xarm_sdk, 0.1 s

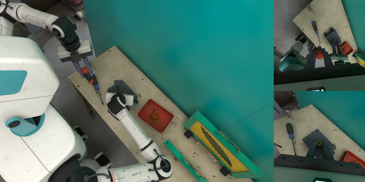R 454 4 67, 49 38 -79, 61 -79 0, 24. L 348 125 243, -2 -26 -97, 84 -53 12, 28. Base. Camera 158 -332 1049, 33 26 -91, 69 -72 4
right.set_servo_cartesian([453.6, 3.6, 66.8, -179.9, -38.0, 37.6])
right.set_gripper_position(161)
left.set_servo_cartesian([347.6, 124.6, 243.0, 172.8, 13.1, 55.9])
left.set_gripper_position(183)
base.move(0.0, 0.0, 0.0)

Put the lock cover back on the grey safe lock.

right.set_servo_cartesian([452.6, 3.5, 65.8, -179.8, -38.1, 37.6])
right.set_gripper_position(2)
left.set_servo_cartesian([347.3, 124.6, 243.3, 172.7, 13.1, 55.9])
left.set_gripper_position(1)
